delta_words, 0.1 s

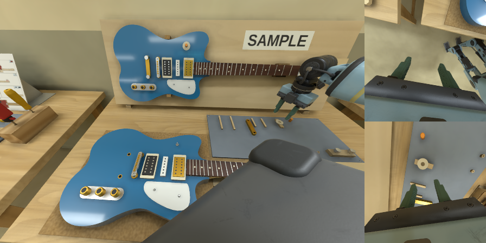R 462 370 423, 0 100 -1, 45 -1 -89, 44. L -464 271 -92, 0 100 0, 100 0 -8, 70. Base. Head -32 45. Camera 1302, 0 71 71, 100 0 0

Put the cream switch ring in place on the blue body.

R right 29 down 12 away 14 tipaway 0 L right 0 close 1 B500500500 E501500
